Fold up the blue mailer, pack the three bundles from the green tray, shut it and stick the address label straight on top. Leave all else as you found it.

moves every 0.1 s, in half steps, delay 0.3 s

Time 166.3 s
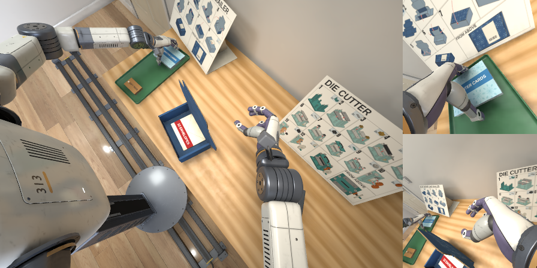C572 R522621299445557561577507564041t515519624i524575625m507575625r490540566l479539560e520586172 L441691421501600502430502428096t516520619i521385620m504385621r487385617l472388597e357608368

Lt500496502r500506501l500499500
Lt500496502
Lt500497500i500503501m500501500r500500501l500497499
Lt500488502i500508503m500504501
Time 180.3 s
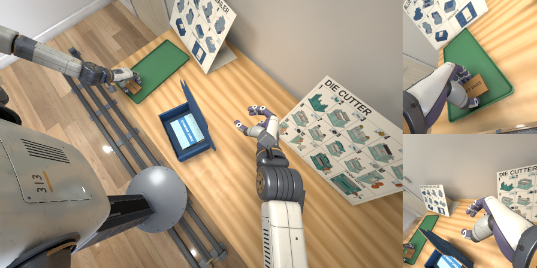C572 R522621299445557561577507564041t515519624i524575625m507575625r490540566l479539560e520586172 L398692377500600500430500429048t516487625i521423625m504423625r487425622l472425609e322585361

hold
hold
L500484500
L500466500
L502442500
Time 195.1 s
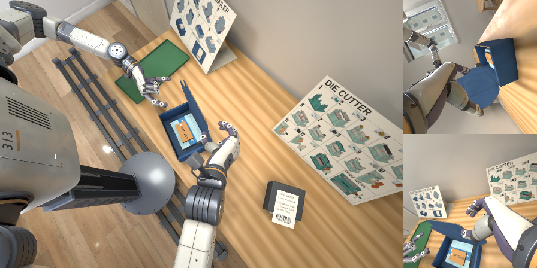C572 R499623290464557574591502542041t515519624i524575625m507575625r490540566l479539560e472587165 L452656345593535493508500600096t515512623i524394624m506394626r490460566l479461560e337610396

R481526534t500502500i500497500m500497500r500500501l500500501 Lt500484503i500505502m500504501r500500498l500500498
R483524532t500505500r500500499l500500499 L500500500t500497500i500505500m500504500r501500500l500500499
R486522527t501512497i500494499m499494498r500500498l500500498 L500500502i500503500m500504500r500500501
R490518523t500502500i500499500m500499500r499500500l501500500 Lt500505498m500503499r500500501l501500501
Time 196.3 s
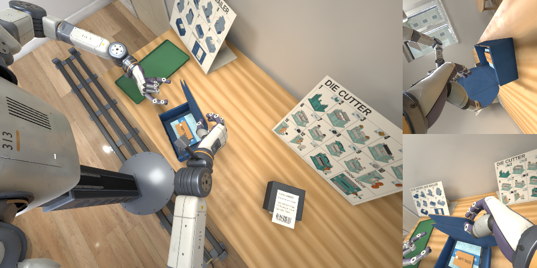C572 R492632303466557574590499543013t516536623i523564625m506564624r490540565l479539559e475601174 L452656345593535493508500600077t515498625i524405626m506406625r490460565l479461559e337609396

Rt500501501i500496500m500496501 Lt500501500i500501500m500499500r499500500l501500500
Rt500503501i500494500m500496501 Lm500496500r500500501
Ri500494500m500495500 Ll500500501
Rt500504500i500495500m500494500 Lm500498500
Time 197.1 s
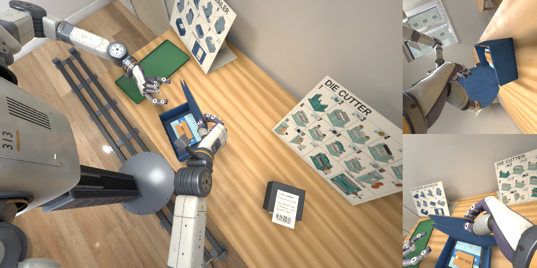C572 R492632303466557574590499543002t515538625i524555626m506555626r490540566l479539559e475601174 L452656345593535493508500600076t515499625i524408625m506407625r490460566l479461559e337609396

Rt504531484i496486493m499487491l501500497 Lt500489500i500506500m500506499l500500499
R500500500i496486493r500500497 Lt500502500i501500500m500501500l500500501
Ri496485493m498486492r500500497l501501498 Li500499500m500499500l500500501
Rl501501498 Lt500502500i500501500m500501501r500500501l500500501
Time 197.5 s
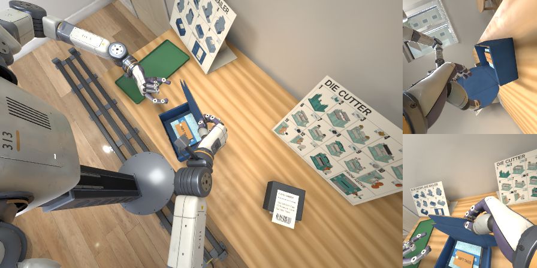C572 R492632303466557574590499543000t515540624i524553625m506553625r490540564l478539558e475601174 L452656345593535493508500600069t515494625i524410625m506410625r490460566l479461559e337609396

Rr500500497l500500498 L500500500
Rr500500497l500500498 Li500502500m500502500
hold
Rr500501497l500501498 Li500501500m500501500
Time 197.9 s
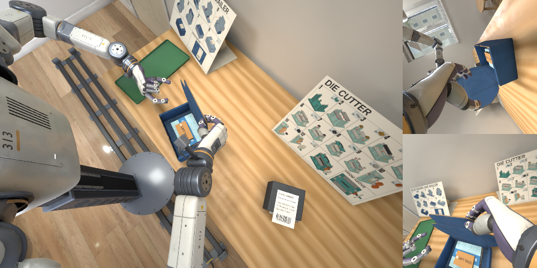C572 R492632303466557575590499543000t514541624i520553625m504553625r490540561l479540555e475601174 L452656345593535493508500600067t515494625i524412625m506412625r490460566l479461560e337609396

Lt500489499i500506500m500506499r500500498l500500498
Lt500497500i500502500m500502500r500500499l500500499
Rr500501499l500501499 L502500502t500485499i499508500m500508499r500500498l501500498
Lt500498500i500502500m500501500r500500501l501500501
Lt500490499i500506500m500505500r500500499l501500499
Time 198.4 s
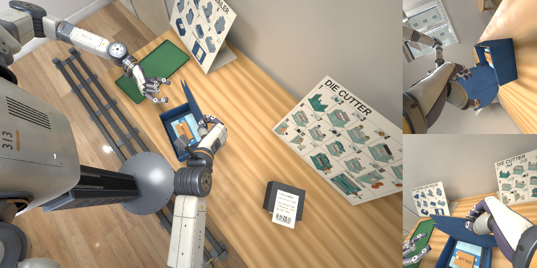C572 R492632303466557575590499543000t514541624i520553625m504553625r490541557l479541552e475601174 L452656345593535493508500600058t516489625i524416626m506416625r490460565l478461559e337609396

Rt505528486i500484493r499501499 Lt499506500i501499500m500499501r500500501l500500501
hold
hold
Rt502529485i494487494m501488493r500501499l500500499 Lt500503500
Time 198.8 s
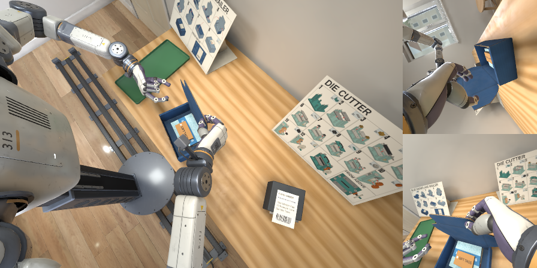C572 R492632303466557575590499543000t514541624i520553625m504553625r490541557l478542552e475601174 L452656346593535493508500600046t516481624i524421626m506420625r490460565l479461559e337610396

hold
hold
hold
hold
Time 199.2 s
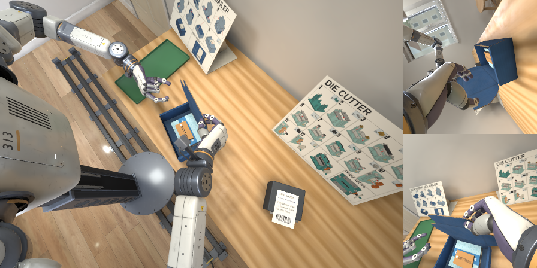C572 R492632303466557574590499543000t515540624i526552625m502552624r490542556l478542551e475601174 L452656346593535493508500600054t515488624i524419626m506419626r490460566l479461559e337610396

R494502497507500485500
R485502493513500471500t503529486i497485493m504487493
R481502490517500464500
R481504492517500462500
R481504494517498462500
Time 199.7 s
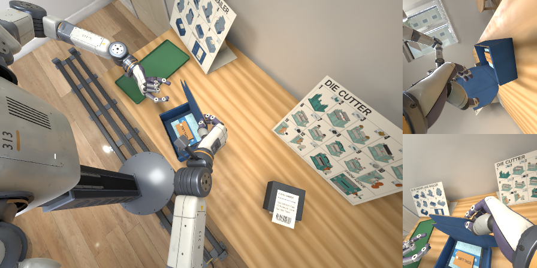C572 R492632303468557575590495543000t514541624i523553625m501552624r490543555l478542551e474602174 L452656346593535493508500600054t515488624i524419626m506419626r490460566l479461559e337610396

R481506494519500462500
R483506493519500462500t499530485i491485493
R483508493519500462500
R485512493517500462500t499530485i493482492
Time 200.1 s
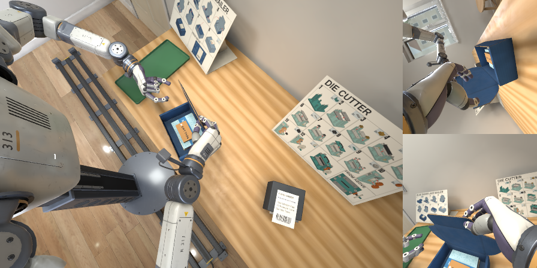C572 R489633301481555581586468541000t517539624i528552625m502550624r490543555l478542551e464614170 L452656346593535493508500600054t515488624i524419626m506419626r490460566l479461559e337610396

R487516493517500464500t499527487m503488493
R487518493517500464500
R488516495517500464500t493527486i493481491m502491495
R486516497517500462500t491529485i491481491m499496498
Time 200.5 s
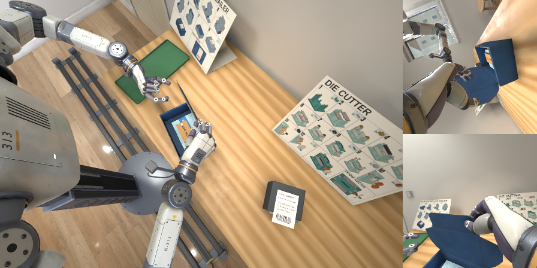C572 R486633300494547588574443536000t516543623i518556626m502550624r490543555l478542551e447629171 L452656346593535493508500600054t515488624i524419626m506419626r490460566l479461559e337610396

R488520499517500462500t490529485m498497498e396562568
R492522499517502462500t490528486i491479490m499495498e406554575
R496526498517502464500t491524488i498477489m498492496
R500522500510500477500t490521489m499490495
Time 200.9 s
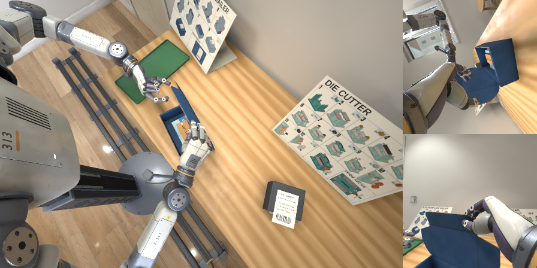C572 R483636298506535593554420527000t521543623i524556627m507551624r490543555l478542551e422645181 L452656346593535493508500600054t515488624i524419626m506419626r490460566l479461559e337610396

R504516502505500491500
Rt489521489m499488494
Rm498490495
hold
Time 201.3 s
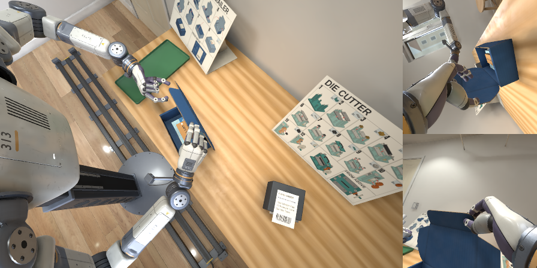C572 R481637298512525596538409519000t520545623i522558627m506553625r490543555l478542551e412650189 L451656346593535493508500600054t515488624i524419626m506419626r490460566l479461559e337610396

R506512501502498496500t488521488m498489494
R504520500507494487500
R502526500510492479500t487521489
R504528500512494475500m499487493
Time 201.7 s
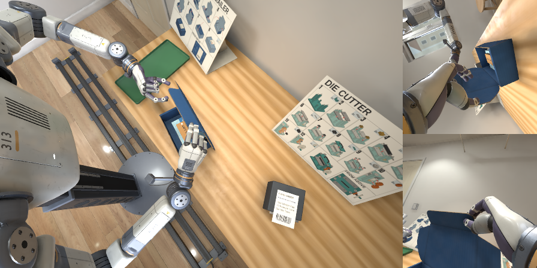C572 R481638298512524596537409518000t520545623i522557627m507553625r490543555l478542551e412651190 L452656346593535493508500600054t515488624i524419626m506419626r490460566l479461559e337610396

R506528501514498473500
R508528503514500475500t489522488i497478490m501485492
R509528505512500477500m503482490
R509526505512500479500i497481491m504480488
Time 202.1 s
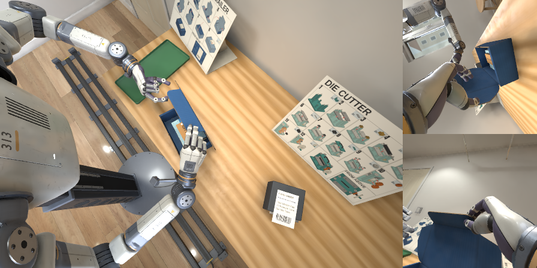C572 R481640297511516598524404513000t518544623i522556626m504554625r490543555l478542551e411652195 L452656346593535493508500600054t515488624i524419626m506419626r490460566l479461559e337610396

R510520503509500483500
R506512503t495526487i496485493m501484492
Ri494489494m499487493
Rt498528486i494490495
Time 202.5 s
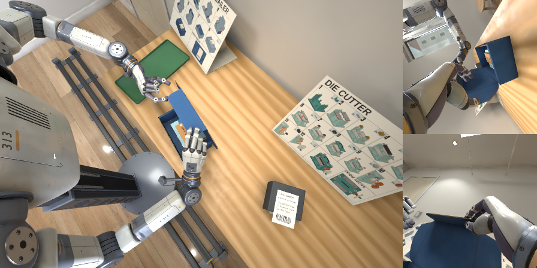C572 R481645297513504599507400503000t513541624i524552625m504554625r490543555l478542551e412655203 L452656346593535493508500600054t515488624i524419626m506419626r490460566l479461559e337610396

Ri496488494m501484491
R506502501500500500500t501527487i497486493m502482489
hold
R506506501503500494500m499486493
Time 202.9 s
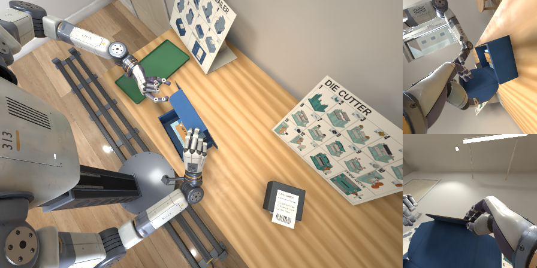C572 R481646298513502599503400501000t509541623i523551624m502555625r490543555l478542551e413655205 L452656346593535493508500600054t515488624i524419626m506419626r490460566l479461559e337610396

R506514503507500487500t501527487m498489495e529500505 L500500500
R510520503511500483500t502527487m499487494e537500511
R512524505510500481500m501483491e543498512
R513522507509500485500t503526487m499485492e539498514
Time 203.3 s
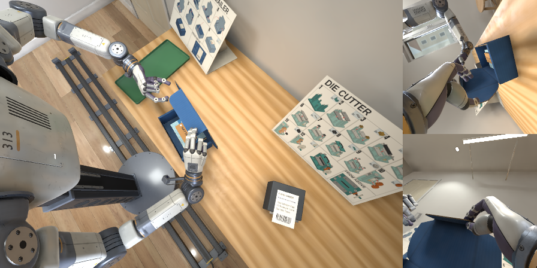C572 R482646298513501599502400501000t510541623i523551624m507554625r490543555l478542551e413655205 L452656346593535493508500600054t515488624i524419626m506419626r490460566l479461559e337610396

R513520507505500488500t504527488i497487494m497487494e539498511
R513518507501500494500m497485493e529498507
hold
R502500500495500507500t507525489i501485493m497482491
